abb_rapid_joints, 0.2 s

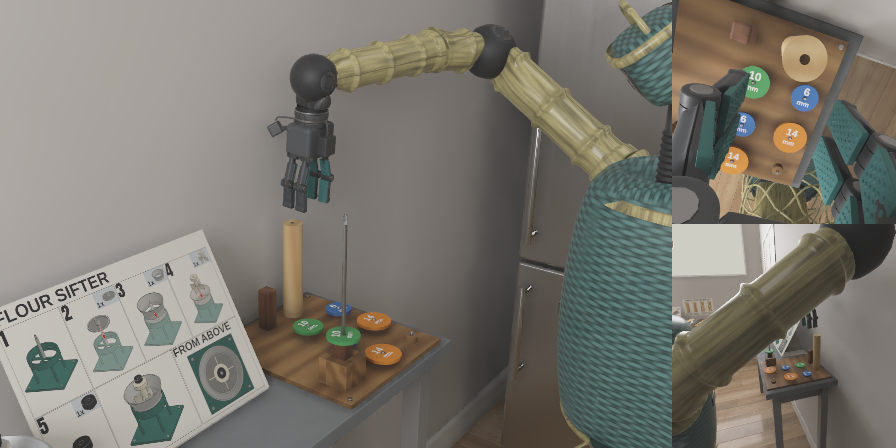R joints 125 10 79 89 -59 -86 79, 665 182 1095, 6 0 -100, -6 -100 0, 60. Torso joints 491. Camera -184 1443 1602, 49 -80 -35, -85 -53 1
MoveAbsJ [125.2,9.8,78.8,89.4,-58.8,-85.9,78.8], vmax, fine, tool0;
g_MoveTo 59.7;
Set_torso [491.5];

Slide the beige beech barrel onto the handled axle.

MoveAbsJ [122.6,9.3,77.9,84.2,-57.4,-87.8,75.8], vmax, fine, tool0;
